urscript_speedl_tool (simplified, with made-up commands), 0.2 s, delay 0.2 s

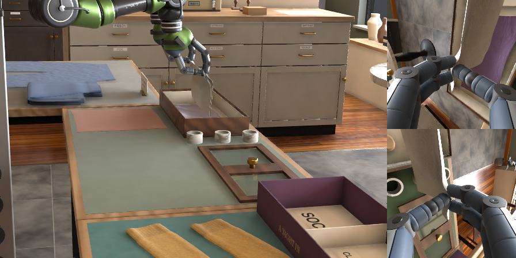R 38 332 1850, 67 73 15, 71 -69 16, 0, tips 0 -11 143, 12 2 145, -12 1 145. L -5 331 2060, 67 73 14, -71 69 -16, 0, tips 0 11 143, 12 -3 144, -12 -3 144. Base. Camera 545, 1 27 96, 100 -2 0

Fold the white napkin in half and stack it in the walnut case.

right: speedl(in_tool([0.151, 0.123, 0.118, -0.10, 0.05, -0.01]), a=5)
right: rq_move(255)
right: set_thumb([0.000, 0.000, 0.000])
right: set_index([0.000, 0.000, 0.000])
right: set_middle([0.000, 0.000, 0.000])
left: speedl(in_tool([-0.152, -0.120, 0.117, 0.13, -0.01, -0.04]), a=5)
left: rq_move(255)
left: set_thumb([0.000, 0.000, 0.000])
left: set_index([0.000, 0.000, 0.000])
left: set_middle([0.000, 0.000, 0.000])
set_base([0.000, 0.000, 0.00])
